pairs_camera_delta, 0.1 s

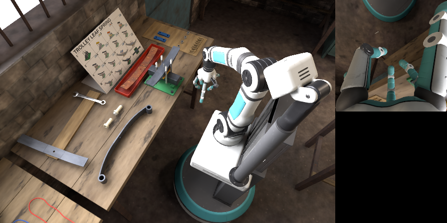R 211 -144 1310, -1 54 84, -85 -44 28, 43, tips 0 -29 146, 111 -37 130, 17 24 146, -17 24 146, -111 -36 131. Base. Camera 1923, 0 -53 -85

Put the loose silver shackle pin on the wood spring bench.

position x=+50 y=-17 z=+32 rotation rx=+0.8 ry=+1.2 rz=+0.4 grip=+1 thumb thumb_x=+0 thumb_y=+0 thumb_z=+0 index index_x=+2 index_y=-1 index_z=-2 middle middle_x=+0 middle_y=+0 middle_z=+0 ring ring_x=+0 ring_y=+0 ring_z=+0 little little_x=-2 little_y=-1 little_z=-3 | base forward=+0 left=+0 turn_left=+0.0
